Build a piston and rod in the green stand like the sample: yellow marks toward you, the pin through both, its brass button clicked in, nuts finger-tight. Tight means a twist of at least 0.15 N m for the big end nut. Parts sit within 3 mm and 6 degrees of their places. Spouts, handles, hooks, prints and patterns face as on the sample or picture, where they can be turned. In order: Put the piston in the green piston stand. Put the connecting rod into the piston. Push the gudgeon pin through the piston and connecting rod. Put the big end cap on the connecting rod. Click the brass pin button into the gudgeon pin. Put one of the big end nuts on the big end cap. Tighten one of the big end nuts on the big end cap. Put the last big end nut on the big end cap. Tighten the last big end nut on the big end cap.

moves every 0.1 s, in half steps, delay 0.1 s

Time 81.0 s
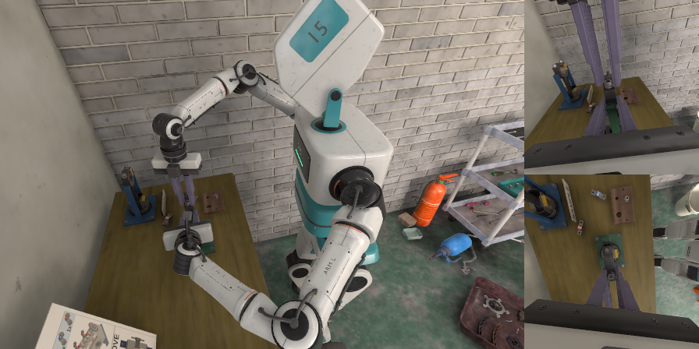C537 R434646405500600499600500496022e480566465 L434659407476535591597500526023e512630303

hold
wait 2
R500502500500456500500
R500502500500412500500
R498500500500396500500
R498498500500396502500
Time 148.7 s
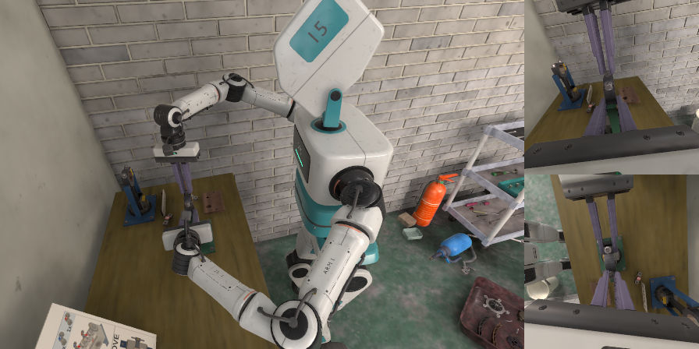C537 R430647419502600494401502511013e468582487 L434659407477535591597500525023e511630303

R500500500500508500500
hold
hold
R500500500500502500510
R500500500500502500508
hold
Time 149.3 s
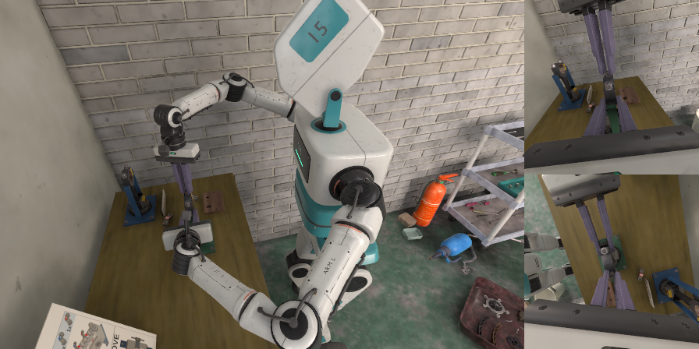C537 R430647419502600494401503517014e469582487 L434659407477535591597500525023e511630303

hold
hold
hold
R500496500
R500486500
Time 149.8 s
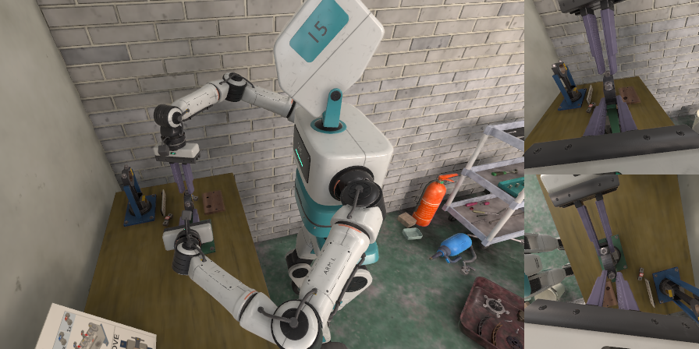C537 R430647419502600494402503518022e469582487 L434659407476535591597500525023e512630303

R503470504500500500540
R506452511500500500540
R512440529500500500540
R521440550500500500540
R526446561500500500540e524468557
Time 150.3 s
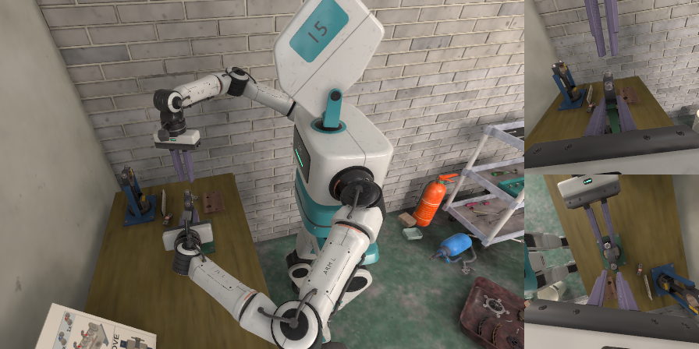C537 R433634426501600494402502517038e472576493 L434659407476535591597500525023e512630303

R526454557500500500532 L500500500
R522464545
R514474532
R509484519
R505492507
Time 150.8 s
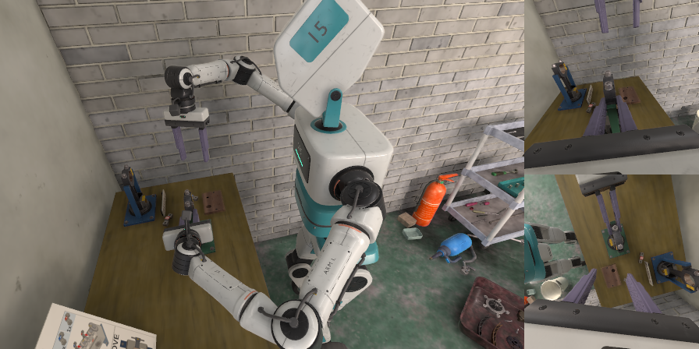C537 R438625437501600494402502517070e476572503 L434659407476535591597500525023e512630303

R503498504
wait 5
L500500498500500500522
hold
hold
L500500500
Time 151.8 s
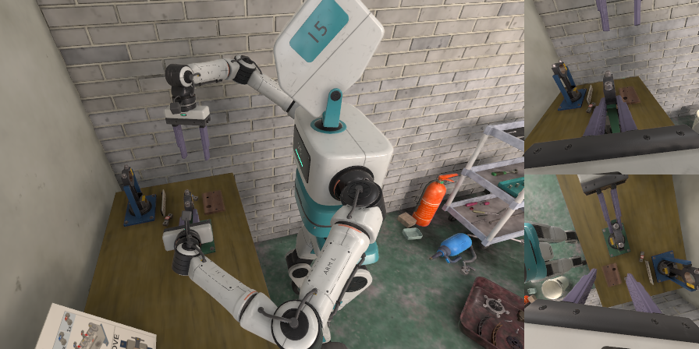C537 R438624437501600494402502517070e476572504 L434659406476535591597500525023e512630303

hold
hold
L503498494
L506494481
L511484464500500500525
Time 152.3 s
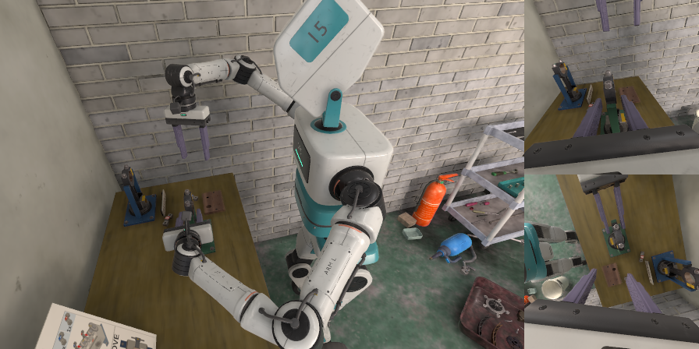C537 R438624437501600494402502517070e476572504 L434659404476535591597500526045e513629302

L519474443
L531464433
L546456437
L546456449
L536464465
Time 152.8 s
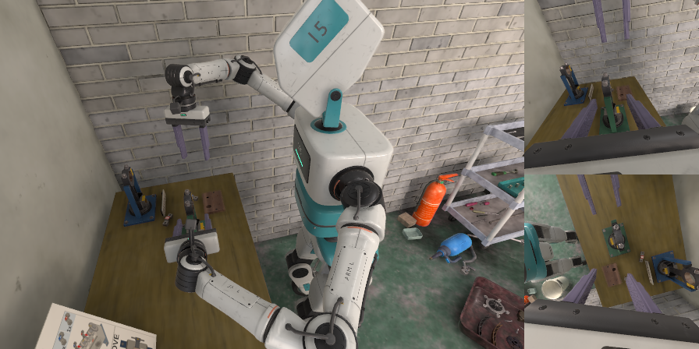C537 R438624437501600494402502517070e476572504 L444649389476535590597500526070e527624293

L523478479
L513490488
L505496495
hold
hold
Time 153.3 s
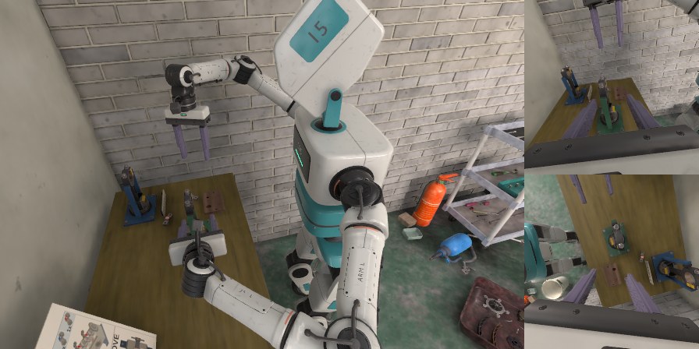C537 R438624437501600494402502517070e476572504 L447646386476535591597500525070e531622291

hold
hold
hold
hold
hold
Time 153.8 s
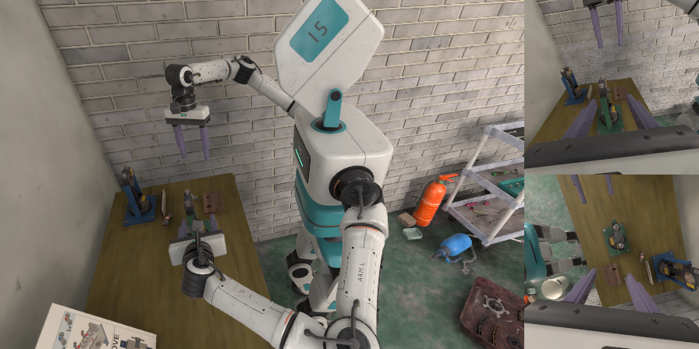C537 R438624437501600494402502517070e476572504 L447646386476535591597500525070e531622291

hold
hold
hold
hold
hold
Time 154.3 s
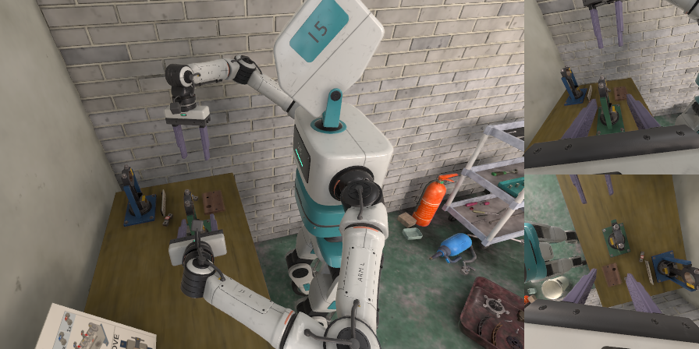C537 R438624437501600494402502517070e476572504 L447646386476535591597500525070e531622291

done
